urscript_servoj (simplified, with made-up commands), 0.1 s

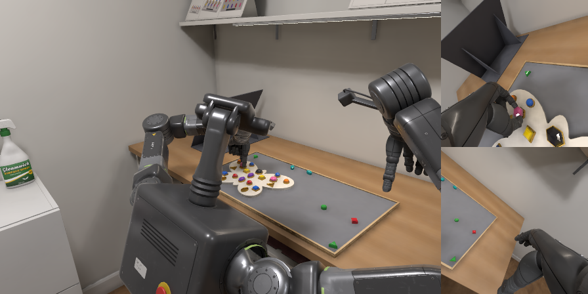R joints 151 60 -68 110 -80 112 -128, 436 -275 245, 0 0 -100, 100 0 0, 96, tips 15 -12 123, 21 106 124, 4 106 125, -13 107 122, -28 104 102. L joints 143 55 -108 106 73 -103 102, 570 351 41, -1 0 -100, -51 -86 0, 9, tips 15 -30 124, 16 -63 125, 7 -44 65, -10 -42 58, -22 -41 52. Torso joints 70. Base. Camera -215 -515 561, 58 73 -36, 77 -63 -6
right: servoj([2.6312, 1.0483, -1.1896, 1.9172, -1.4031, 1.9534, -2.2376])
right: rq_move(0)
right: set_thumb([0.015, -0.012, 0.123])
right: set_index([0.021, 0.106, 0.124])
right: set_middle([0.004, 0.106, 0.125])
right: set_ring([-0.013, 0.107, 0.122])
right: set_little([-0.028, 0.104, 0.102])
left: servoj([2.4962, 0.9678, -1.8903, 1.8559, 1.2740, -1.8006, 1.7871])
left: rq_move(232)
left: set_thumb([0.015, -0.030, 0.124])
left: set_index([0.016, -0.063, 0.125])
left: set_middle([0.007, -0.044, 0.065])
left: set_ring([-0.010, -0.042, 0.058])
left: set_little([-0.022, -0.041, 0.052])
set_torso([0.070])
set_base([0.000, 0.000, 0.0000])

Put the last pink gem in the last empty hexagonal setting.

left: servoj([2.4852, 0.9725, -1.8939, 1.8677, 1.2606, -1.7908, 1.7889])
left: rq_move(255)
left: set_thumb([0.016, -0.037, 0.122])
left: set_index([0.016, -0.057, 0.123])
left: set_ring([-0.010, -0.041, 0.058])
